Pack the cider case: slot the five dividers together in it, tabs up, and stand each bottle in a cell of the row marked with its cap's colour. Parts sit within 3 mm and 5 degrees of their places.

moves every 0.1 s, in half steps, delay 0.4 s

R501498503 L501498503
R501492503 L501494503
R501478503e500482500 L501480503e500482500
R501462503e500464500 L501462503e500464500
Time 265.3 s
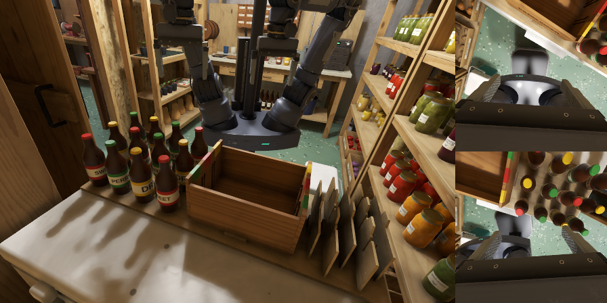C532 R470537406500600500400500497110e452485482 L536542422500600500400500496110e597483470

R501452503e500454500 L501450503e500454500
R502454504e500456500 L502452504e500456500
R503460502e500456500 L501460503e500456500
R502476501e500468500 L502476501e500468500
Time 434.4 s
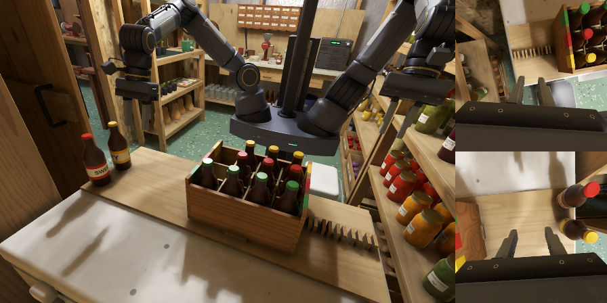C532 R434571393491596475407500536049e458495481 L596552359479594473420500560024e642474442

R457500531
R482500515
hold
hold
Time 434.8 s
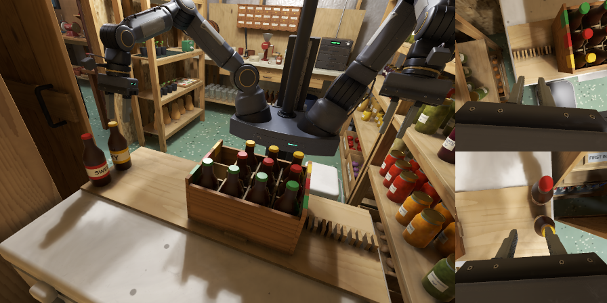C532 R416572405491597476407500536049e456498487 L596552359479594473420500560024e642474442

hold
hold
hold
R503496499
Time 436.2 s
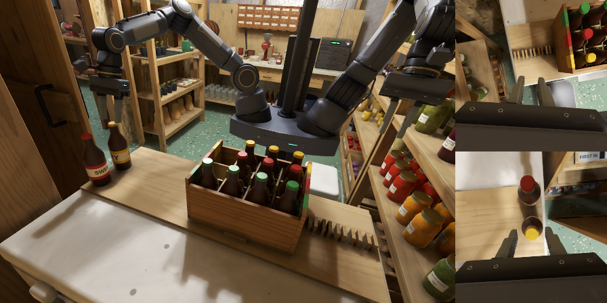C532 R409575407490597476407500536049e454501488 L596552359479594473420500560024e642474442

hold
hold
R502496501500500500460
R502498501500500500460
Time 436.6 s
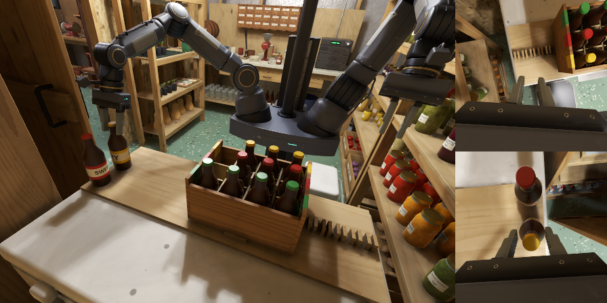C532 R409585406491597476407500536049e451505486 L596552359479594473420500560024e642474442

R502498501500500500460
hold
R502498501500500500461
hold
hold
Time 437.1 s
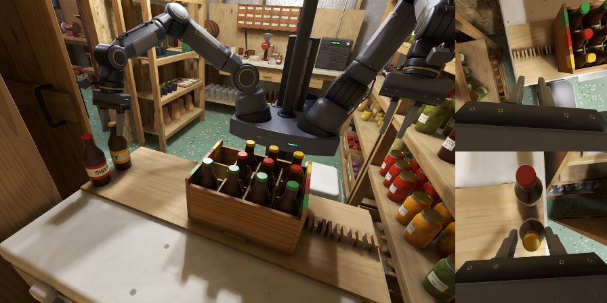C532 R409585406491597476407500536046e450505486 L596552359479594473420500560024e642474442

hold
R503482502
R506460501
R515426497
R530400496
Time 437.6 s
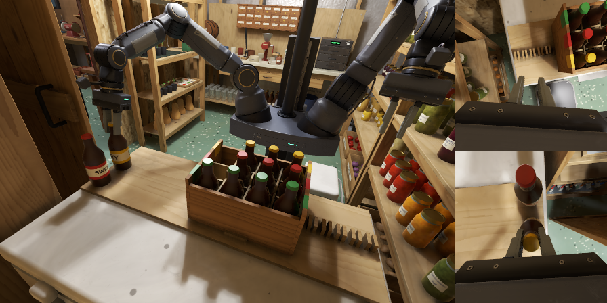C532 R409585406491597476407500536026e450505486 L596552359479594473420500560024e642474442

R549392491e537454507
R570406487
R588430483
R600444481
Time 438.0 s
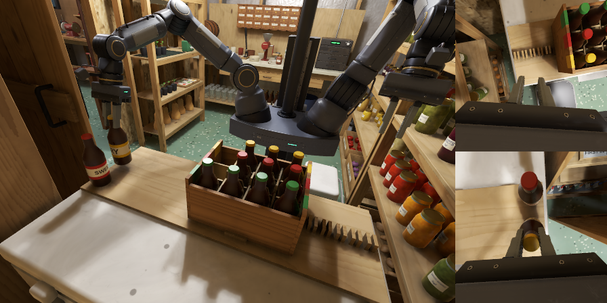C532 R411576406491597476407500536026e452502487 L596552359479594473420500560024e642474442

R609456481
R612462481
R615466480e535474499
R613468479
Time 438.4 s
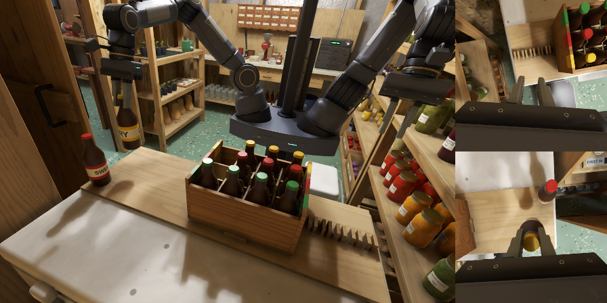C532 R425559403491597476407500536026e461492488 L596552359479594473420500560024e642474442

R610468480
R610466480
R613466479
R612470481
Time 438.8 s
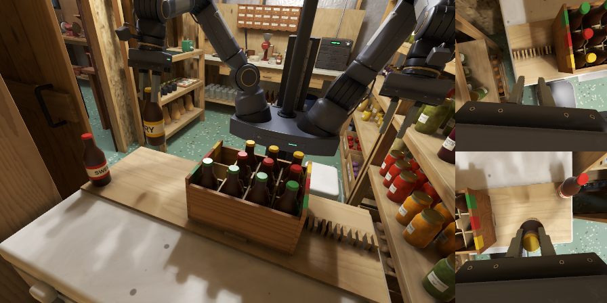C532 R448553399490597476407500537026e470485488 L596552359479594473420500560024e642474442

R613472479
R612478481e495504465
R610488480
R605498481
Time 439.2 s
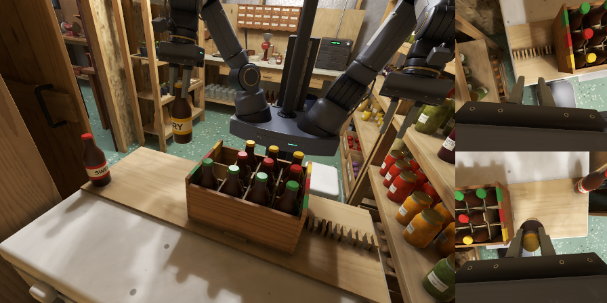C532 R471547394490597476407500537026e476481487 L596552359479594473420500560024e642474442

R581502486
R555500492
R526498499
R508496502
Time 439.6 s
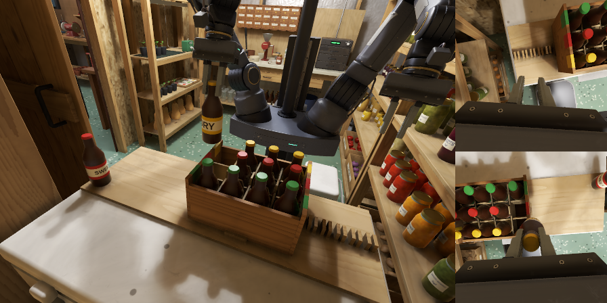C532 R493544390490597476407500537026e476481480 L596552359479594473420500560024e642474442

R501496503
hold
hold
hold
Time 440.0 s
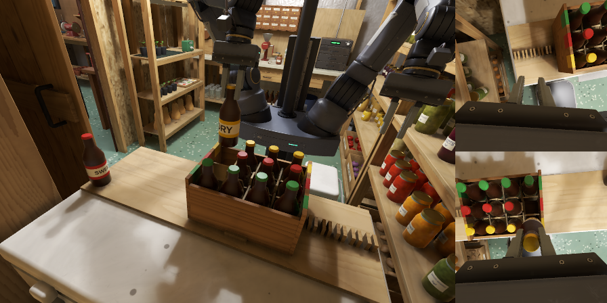C532 R503545388490597476407500536026e476482473 L596552359479594473420500560024e642474442

hold
R498496503
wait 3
R501506503
R501520503498500499500
R501534503
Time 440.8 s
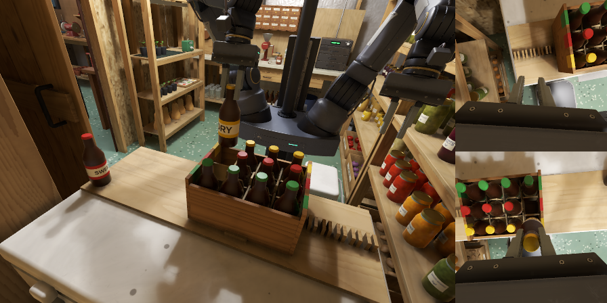C532 R503545388491597476407500536026e476482473 L596552359479594473420500560024e642474442

R501542503
R501546503
R501548503e487512483
R500550504e485514482
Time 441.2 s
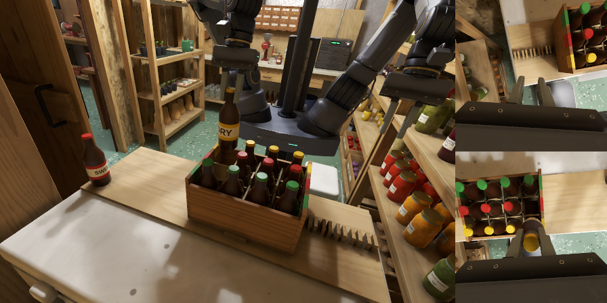C532 R503548388491596475407501536026e476482473 L596552359479594473420500560024e642474442

R501554503e485516478
R501570503e484518471
R502584504e484524463
R502578505e486524464
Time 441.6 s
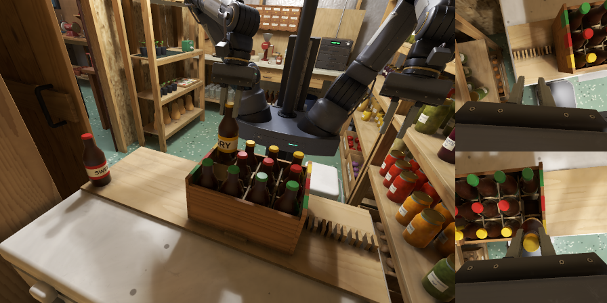C532 R503558388491596475407500536026e474484471 L596552359479594473420500560024e642474442

R502560505
R502540504
R501528503500500500523
R501512503
